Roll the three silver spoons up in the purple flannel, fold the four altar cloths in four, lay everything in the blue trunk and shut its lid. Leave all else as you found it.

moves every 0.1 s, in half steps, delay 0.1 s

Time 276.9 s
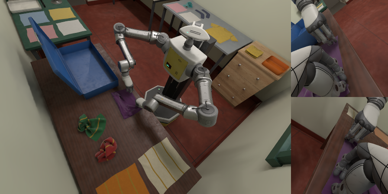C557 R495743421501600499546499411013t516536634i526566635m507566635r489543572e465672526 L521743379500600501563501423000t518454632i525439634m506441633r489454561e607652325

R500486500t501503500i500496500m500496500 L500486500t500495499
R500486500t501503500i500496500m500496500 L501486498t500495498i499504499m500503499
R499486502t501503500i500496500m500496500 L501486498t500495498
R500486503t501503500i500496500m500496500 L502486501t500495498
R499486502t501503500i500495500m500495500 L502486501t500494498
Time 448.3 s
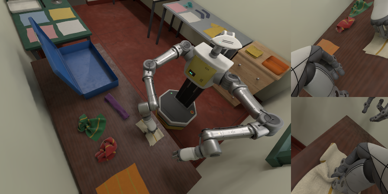C557 R542744331500600500562499422000t517541635i526555636m507554635r489546561e531684436 L582718282500600500598500519033t515474634i526425635m507424635r489456572e689646315

R501486506t502516495i498493497m499493497
R502484504t502516495
R500482503t502516495
R499482504t502515494
R499478504t502515494
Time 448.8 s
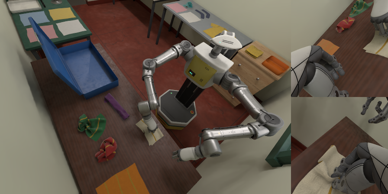C557 R542741331500600500562499422000t517541635i526555636m507555636r489546561e531682437 L583718282500600500598500519033t515474634i526425635m507424635r489456572e689646315

R502476504t502515495
R502474504t502515495
R502472504t502515495
R499468504t502515495
R499466504t502515495
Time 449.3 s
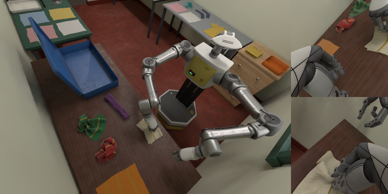C557 R542735332500600499562499422000t517541635i526555635m507554636r489546561e530679437 L583718282500600500598500519033t515474634i526425635m507424635r489456572e689646315

R499466504t502515495
R500466503t502515495
R500466503t502515495e504478495
R502464504t502515495
R502460504t502515495
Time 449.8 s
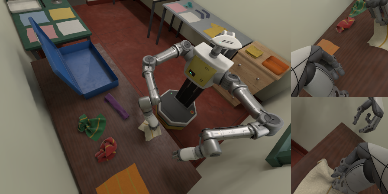C557 R542726332500600499562499422000t517541635i526555635m507554636r489546561e530674438 L582718282500600500598500519033t515474634i526425635m507424635r489456572e689646315

R500458503t502515495
R500456503t502515495
R500456503t502515495
R502454504t502515495
R502456504t502515495
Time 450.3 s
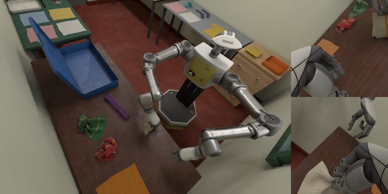C557 R542716332500600500562499422000t517541635i526555635m507554636r489546561e530668438 L582718282500600500598500519033t515474634i526425635m507424635r489456572e689646315

R500472503t502515495
Rt502515495
R500498503t502515495
Rt502515495
Rt502515495
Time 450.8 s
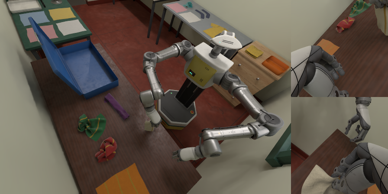C557 R542711332500600500562499422000t517541635i526555635m507554636r489546561e530667437 L582718282500600500598500519033t515474634i526425635m507424635r489456572e689646315

Rt502515495
Rt502515495
Rt502515495
Rt502515495
Rt502515495
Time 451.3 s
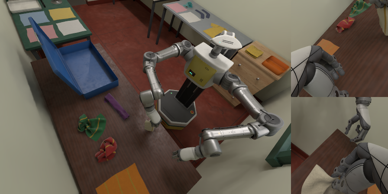C557 R542711332500600500562499422000t517541635i526555635m507554636r489546561e530667437 L583718282500600500598500519033t515474634i526425635m507424635r489456572e689646315

Rt502515495
Rt502515495
Rt502515495
Rt502515495
Rt502515495
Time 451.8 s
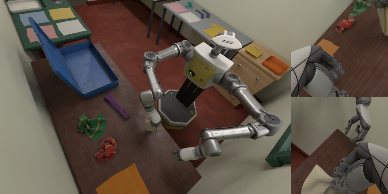C557 R542711332500600500562499422000t517541635i526555635m507554636r489546561e530667437 L583718282500600500598500519033t515474634i526425635m507424635r489456572e689646315

Rt502515495
Rt502515495
Rt502515495
Rt502515495
Rt502515495
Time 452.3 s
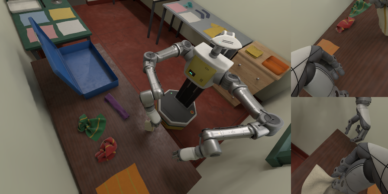C557 R542711332500600500562499422000t517541635i526555635m507554636r489546561e530667437 L583718282500600500598500519033t515474634i526425635m507424635r489456572e689646315

Rt502515495
Rt502515495
Rt502515495
R492494514497506500500t502515495
R478488534497518500500t502515495e472490542
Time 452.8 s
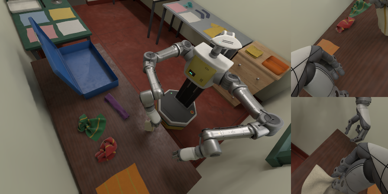C557 R542711332500600499562499421000t517541635i526555635m507554636r489546561e529666439 L583718282500600500598500519033t515474634i526425635m507424635r489456572e689646315

R467486548498526499500t502515495e464486558
R465484551498528499500t502515495e467484558
R466488550498528499500t502515495
R467486548498528499500t502515495
R467488548498528499500t502515495
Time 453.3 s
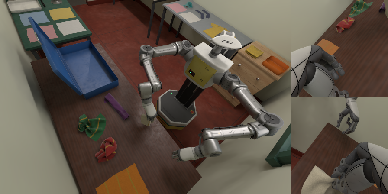C557 R533708343500600497542498409000t517541635i526554635m507554636r489546561e520662456 L582718282500600500598500519033t515474634i526425635m507424635r489456572e689646315

R464488548497528498500t502515495
R464492548498526499500t502515495
R463492547498526499500t502515495
R463492547498528499500t502515495
R463492547498528499500t502515495e489488553
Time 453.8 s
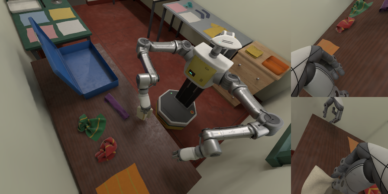C557 R524706355500600495518495402000t517541635i526554635m507554636r489546561e515660471 L582718282500600500598500519033t515474634i526425635m507424635r489456572e689646315

R463496547498528499500t502515495
R463498547497528500500t502515495
R460500547497528500500t502515495
R458500546497528500500t502515495
R456498547499530502500t502515495
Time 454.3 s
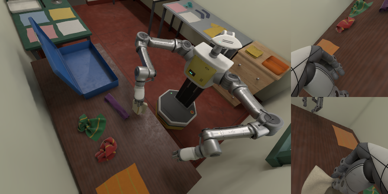C557 R513705366500600493492493401000t517541635i526554635m507554636r489546561e513658485 L582718282500600500598500519033t515474634i526425635m507424635r489456572e689646315

R456498547499530502500t502515495
R454500545497532500500t502515495
R451500546497532500500t502515495e500500536
R451500546497530500500t502515495e501498531
R451500543499530502500t502515495
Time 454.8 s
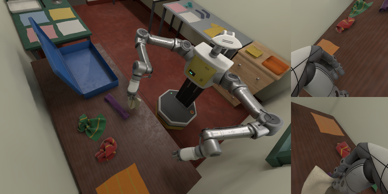C557 R501706378497600491465491407000t517541635i526554635m506554636r489546561e513658497 L582718282500600500598500519033t515474634i526425635m507424635r489456572e689646315

R451500543499530502500t502515495
R454502543498530503500t502515495
R457500542498528503500t502515495
R459500542496526502500t502515495
R461500540496524502500t502515495
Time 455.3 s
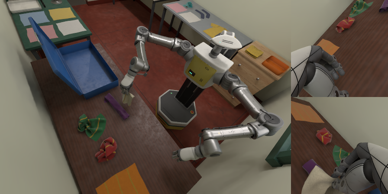C557 R488706389493599490442488419000t517541635i526554635m506554636r489546561e513660505 L582718282500600500598500519033t515474634i526425635m507424635r489456572e689646315

R465502538498524503500t502515495
R469502539499522502500t502515495
R473504537499520502500t502515495e502502517
R473508537498518503500t502515495e504498518
R475514539498518503500t502515495e502508520
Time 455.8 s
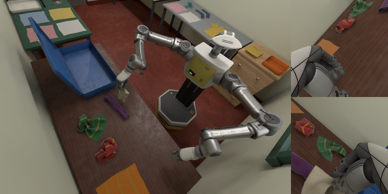C557 R479707398490599490427485433000t517541635i526554635m506554636r489546561e514660511 L582718282500600500598500519033t515474634i526425635m507424635r489456572e689646315

R479520537499516502500t502515495e502512514
R481522531499514502500t502515495
R488524521499508504500t502515495
R497522513498504506500t502515495
R501516508498502506500t502515495
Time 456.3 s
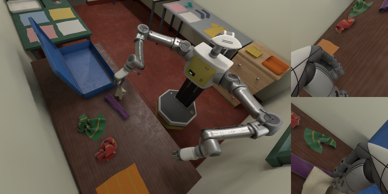C557 R474713406486598489420482442000t517541635i526554635m506554636r489546561e514663516 L582718282500600500598500519033t515474634i526425635m507424635r489456572e689646315

Rt502515495
Rt502515495
Rt502515495
Rt502515495
Rt502515495
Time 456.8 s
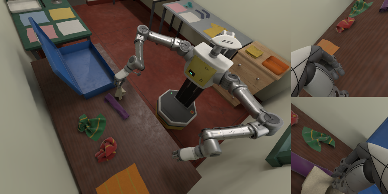C557 R474715406484598489420480443000t517541635i526554635m506554636r489546561e514664516 L582718282500600500598500519033t515474634i526425635m507424635r489456572e689646315

Rt502515495
Rt502515495
Rt502515495
R503500502t502515495
R509510507496500505500t502515495
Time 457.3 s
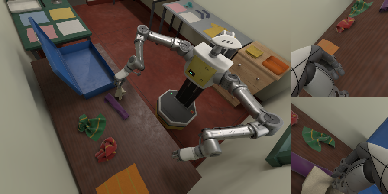C557 R474715406484598489420480443000t517541635i526555635m506554636r489546561e514664516 L582718282500600500598500519033t515474634i526425635m507424635r489456572e689646315

R516518512494500508500t502515495
R520522516493500509500t502515495
R524520519491500511500t502515495
R525522520491500511500t502515495
R524522519491500511500t502515495
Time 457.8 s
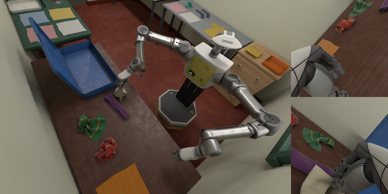C557 R478719409476596483422471444000t517541635i526554635m506554636r489546561e516670522 L582718283500600500598500519033t515474634i526425635m507424635r489456572e689646315

R522522517493500509500t502515495
R520522516493500509500t502515495
R522520515493500509500t502515495
R523520516493500509500t502515495
R523520516493500509500t502515495
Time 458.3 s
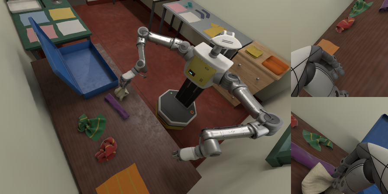C557 R483725413468592477425460447000t517541635i526554635m506554636r489546561e518676528 L582718283500600500598500519033t515474634i526425635m507424635r489456572e689646315

R523520516491500511500t502515495
R522520515491498511500t502515495
R520520516493498509500t502515495e507524513
R522520517493500509500t502515495e505518509
R523520516491500511500t502515495
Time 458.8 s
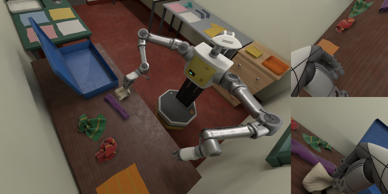C557 R488730417459586470430450449000t517541635i526554635m506554636r489546561e520682532 L582718283500600500598500519033t515474634i526425635m507424635r489456572e689646315

R522520515493500512500t502515495
R520520516494500511500t502515495
R520518516493500509500t502515495
R520516516491500511500t502515495
R522516515491500511500t502515495
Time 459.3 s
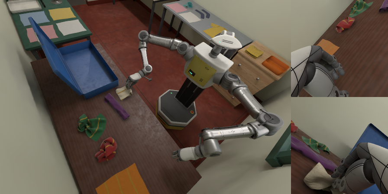C557 R493735421451580464435439454000t517541635i526554635m506554636r489546561e522688535 L582718283500600500598500519033t515474634i526425635m507424635r489456572e689646315

R522518515491500511500t502515495
R522518515491500511500t502515495
R522516515491500511500t502515495
R519514515493500512500t502515495
R519514515494500511500t502515495
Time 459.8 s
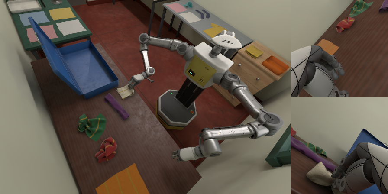C557 R498739424443571458442430459000t517541635i526554635m506554636r489546561e524696538 L582718283500600500598500519033t515474634i526425635m507424635r489456572e689646315

R519514515493500509500t502515495
R519512512493500509500t502515495
R519512512494500508500t502515495e504516498
R519512512495500506500t502515495
R516510512495500506500t502515495
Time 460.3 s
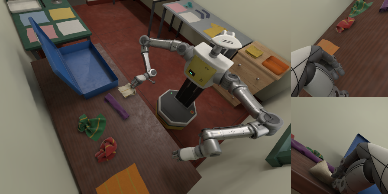C557 R503743427438564455448423463000t517541635i526554635m506554636r489546561e526701539 L582718283500600500598500519033t515474634i526425635m507424635r489456572e689646315

R516510512495500506500t502515495
R514508511495500506500t502515495
R514510511496500505500t501514495
R514512511498500503500t501514495
R513512510498500503500t501513495
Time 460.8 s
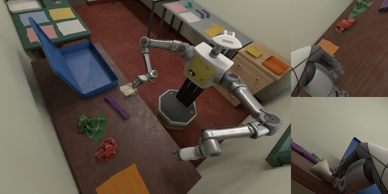C557 R506744430434558452453418467000t517544634i527556636m507556636r489546561e528704540 L582718283500600500598500519033t515474634i526425635m507424635r489456572e689646315

R509510507t501512496
Rt501512496
Rt501513496
Rt501513496
R500500500t501513496
Rt501512496i497492497m500492496
R500502500t500507497i498496498m500496497r500499503
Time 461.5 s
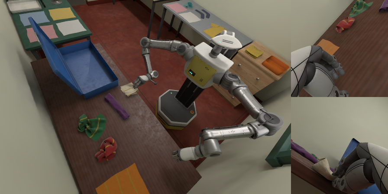C557 R507745431433557451454418467000t517544634i527556636m507556637r489546561e529705541 L582718283500600500598500519033t515474634i526425635m507424635r489456572e689646315

R502504501t500502499i499499499m500499498r500499506
R502506501t499496500i499505499m499505499r500499506
R502504501t500498500i499502499m500502499r500499506
R503502502t499495500i499505499m500505499r500499505
R503500502t500498500i500503500m500503500r500499504
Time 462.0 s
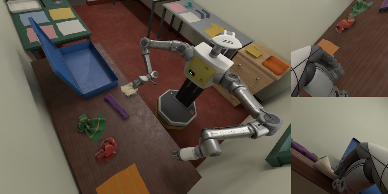C557 R508747431434557451454418467003t517541634i525560635m507560635r489544569e529706541 L582718283500600500598500519033t515474634i526425635m507424635r489456572e689646315

R505500504t499495500i500505500m500505500
R505500504t500497500
R505500504t499495500i500505500m500505500
R505498504t500498500i500502500m500502500
R506498505t499495500i500505501m500505501
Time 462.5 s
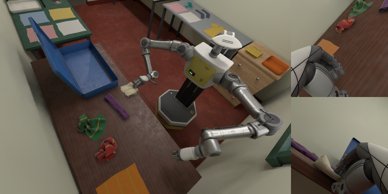C557 R508747431434557451454418467016t516535634i525567635m507567635r489544571e529706541 L582718283500600500598500519033t515474634i526425635m507424635r489456572e689646315

R506498505t500497500i500502500m500502500
R511498506t499495500i500505500m500505500
R517496508t499493500i500507500m500507500
R523492513t498491500i500510500m500510500e502498504
R527490514e500496503
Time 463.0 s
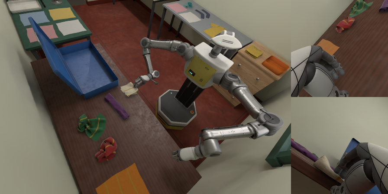C557 R512746433434557451454418467033t515526634i525576635m507576635r489544571e530706542 L582718283500600500598500519033t515474634i526425635m507424635r489456572e689646315

R527490514t499496500
R527488511501500498500
R525484510504500498500
R525478507507498495500
R523472503507496491500
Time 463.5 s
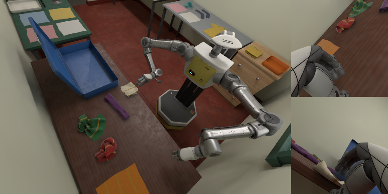C557 R518743436435559453452420465041t514522634i525579635m507580635r489544571e530705544 L582718283500600500598500519033t515474634i526425635m507424635r489456572e689646315

R522466502510496487500
R520460500514496483500
R520462498512494484500
R514476498507496491500
R504492501
